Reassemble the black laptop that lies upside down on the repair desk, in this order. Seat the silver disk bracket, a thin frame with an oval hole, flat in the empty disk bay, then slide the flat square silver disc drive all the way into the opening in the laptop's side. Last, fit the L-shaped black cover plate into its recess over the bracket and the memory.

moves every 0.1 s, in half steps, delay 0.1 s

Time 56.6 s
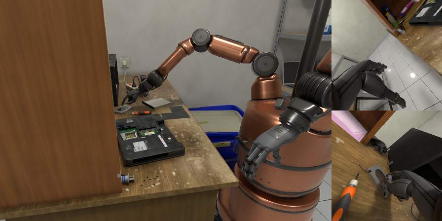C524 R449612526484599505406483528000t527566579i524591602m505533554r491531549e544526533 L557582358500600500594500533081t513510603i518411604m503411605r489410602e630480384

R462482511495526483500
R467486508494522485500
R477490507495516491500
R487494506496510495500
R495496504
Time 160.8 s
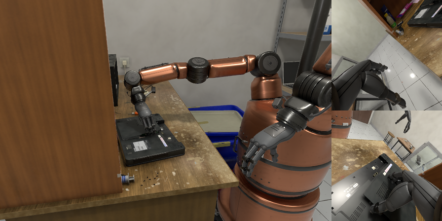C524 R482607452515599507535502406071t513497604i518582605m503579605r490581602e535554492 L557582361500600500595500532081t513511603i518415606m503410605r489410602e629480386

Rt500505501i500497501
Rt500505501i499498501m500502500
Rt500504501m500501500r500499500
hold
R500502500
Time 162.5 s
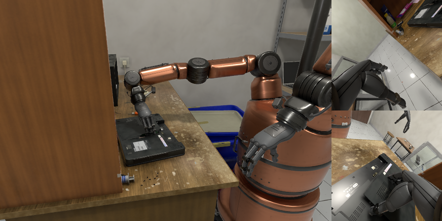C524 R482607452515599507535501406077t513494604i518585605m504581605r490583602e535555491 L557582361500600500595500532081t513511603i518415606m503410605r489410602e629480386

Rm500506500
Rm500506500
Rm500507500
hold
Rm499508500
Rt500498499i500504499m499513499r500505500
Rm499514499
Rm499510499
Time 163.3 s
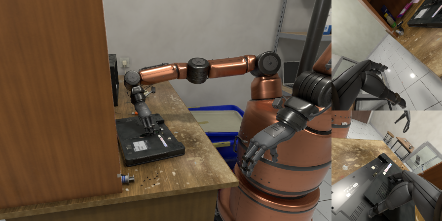C524 R482607452515599507534501406081t513490603i518587605m503590605r490588602e535555491 L557582361500600500595500532081t513511603i518415606m503410605r489410602e629480386

Rr500501500
Rt500500501m500501500
Rm500498501
Rm500496501
Rm500495501
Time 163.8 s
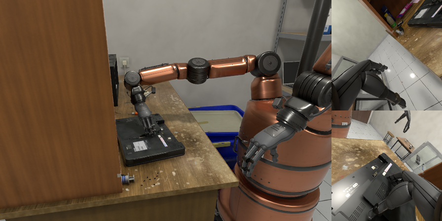C524 R482607452515599507535501406081t513489603i518589604m503596604r490590602e535555491 L557582361500600500595500532081t513511603i518415606m503410605r489410602e629480386

Rm501494501
Rt500499500i500501500r500501500
R498492501499500504500m501495501
R502482501498500509500t500498499i500502499
R505474503496502509500m500499500r500501500
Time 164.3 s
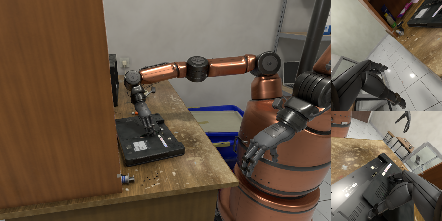C524 R481606452513599507535502406081t513489603i518590604m504590605r489591602e534554494 L557583361500600500595500532081t513511603i518415606m503410605r489410602e629480386

R505476503496502509500
R502486499m499501499
Ri500503499
hold
Rm500501500
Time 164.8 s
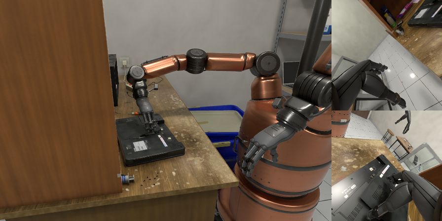C524 R482602452508600505534502406081t513488602i518589604m503591604r489592602e534547505 L557583361500600500595500532081t513511603i518415606m503410605r489410602e629480386

hold
R499498502500504500500
R494498508501510502500t500501500i500499500r500499500
R487498514502520501500t500501500m500499500
R480498518504528501500t500501501r500498500
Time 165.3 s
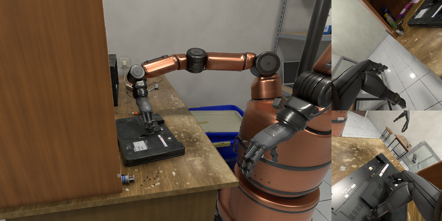C524 R481602453508600505529502404081t513488602i518590604m503591604r489591602e534546507 L557582361500600500595500532081t513511603i518415606m503410605r489410602e629480386

R477498521504532501500t500503501i500498501m500498500
R476496524504536501500t500501501i500499501m500498501
R476496524504536501500t500502500i500499500m500499500
R477498521504534501500t500505502i500497501m500497501e505490524
R480504518504528501500t500504502m500498501e504500520
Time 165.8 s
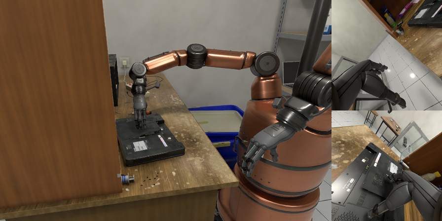C524 R475601459509599506497507400081t512490603i517587605m503589605r490590602e535542514 L557582361500600500595500532081t513511603i518415606m503410605r489410602e629480386

R487510512502520501500t500501501i500501500m500499501e502502514
R493516506t500498499i500503499m500501500r500499500e502504506
R499516502
R502514499500500500500
R502512499t500499500
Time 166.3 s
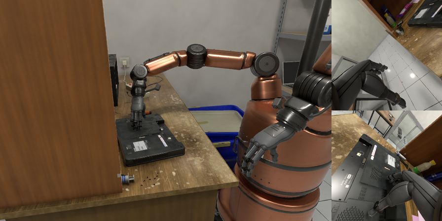C524 R472605461510599507485508402081t513491603i517588605m503589605r490589602e535543517 L557582361500600500595500532081t513511603i518415606m503410605r489410602e629480386

R500512500
R500512500
hold
hold
R502502499
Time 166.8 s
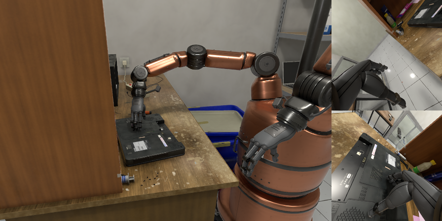C524 R472606461509599506484507401081t512490604i517588605m504588605r490589602e535544517 L557582361500600500595500532081t513511603i518415606m503410605r489410602e629480386

R500492500
R496484499503502497500
R491478496502506499500
R486482496498516501500
R482490497494526502500
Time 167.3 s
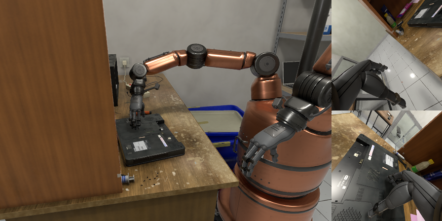C524 R470603461510599506481508402081t512490603i517588605m503589605r490589602e535543515 L557583361500600500595500532081t513511603i518415606m503410605r489410602e629480386

R482496497492534502500
R484498496492538502500
R484502496493538504500
R484502496493538504500
R484502496495538504500
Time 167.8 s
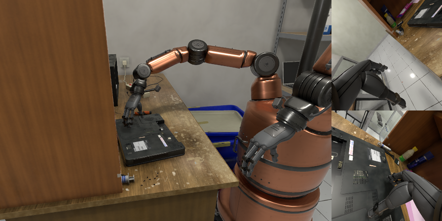C524 R466602459508600496450501413081t512490603i517588605m503589605r490589602e536539520 L557582361500600500595500532081t513511603i518415606m503410605r489410602e629480386

R484500496495538504500
R484500494493536506500
R484502494493536506500
R484502496495538506500
R486502494495538506500
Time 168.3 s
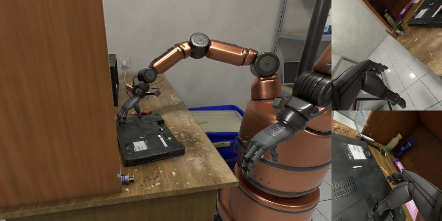C524 R461603458502599489423494436081t512490603i517588605m503589605r490589602e538531519 L557582361500600500595500532081t513511603i518415606m503410605r489410602e629480386

R486502494496538507500
R486504496498536507500
R487506498497532505500
R489512499497524505500
R494516500499514504500
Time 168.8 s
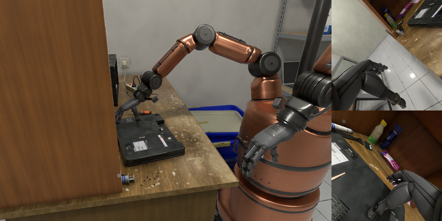C524 R457604456492599486407488464081t512490603i517588605m503589605r490589602e540520504 L557583361500600500595500532081t513511603i518415606m503410605r489410602e629480386

R498518501
R496514501
R491508498
R491508496
R491508496t500504501
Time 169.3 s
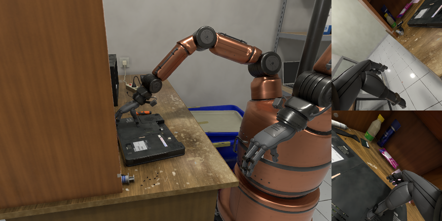C524 R455607456491599487406487468081t513487602i517588605m503589605r490589602e540521498 L557582361500600500595500532081t513511603i518415606m503410605r489410602e629480386

R489506499t500506502
R489506497500500500500t501509503
R489504497t500511504
R489504497t500514505
Rt500516505
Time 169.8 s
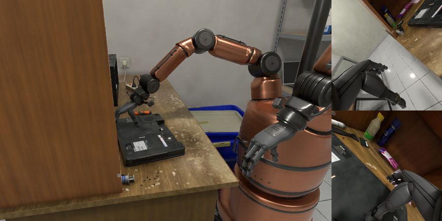C524 R453607455491599487406488468081t513481600i517588605m503589605r490589602e539524498 L557582361500600500595500532081t513511603i518415606m503410605r489410602e629480386

Rt500519506
Rt500521507
Rt500522507
R496508499t500519505
Rt500519505
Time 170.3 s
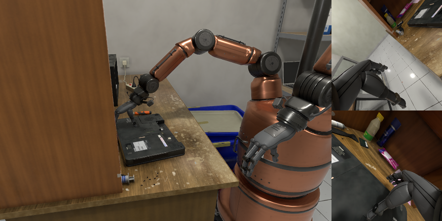C524 R453607455492599487406488468081t513487602i517588605m503589605r490589602e538525498 L557582361500600500595500532081t513511603i518415606m503410605r489410602e629480386

R494506500t500520505
R494506500
R496508499
Rt500512502
R496508501t500510502
